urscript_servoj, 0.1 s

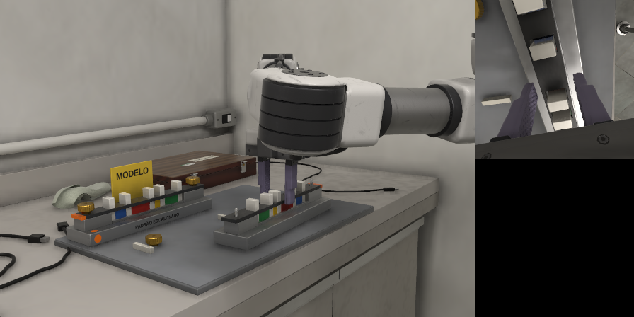R joints -77 92 82 126 -95 -95 30, 615 94 69, 1 1 -100, -98 -18 -1, 42. Torso joints 662. Camera -52 834 317, 71 -68 -18, -69 -72 -2
servoj([-1.3456, 1.5988, 1.4384, 2.2046, -1.6627, -1.6615, 0.5271])
rq_move(158)
set_torso([0.662])

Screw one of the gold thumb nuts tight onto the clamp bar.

servoj([-1.3394, 1.6169, 1.3885, 2.1903, -1.7090, -1.6847, 0.5110])
